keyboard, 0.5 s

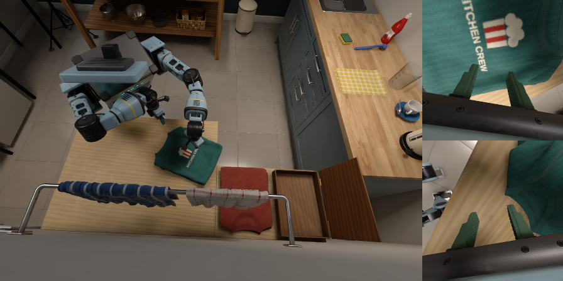R -270 1030 604, 13 98 -14, 68 -18 -71, 49. L -65 1033 453, -8 99 8, -68 -11 73, 48. Base. Camera 1131, 3 91 42, 100 -4 0

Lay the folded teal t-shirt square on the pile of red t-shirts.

R> d5 f2 w29 e1 L> a18 f1 s9 i2 e1 j2
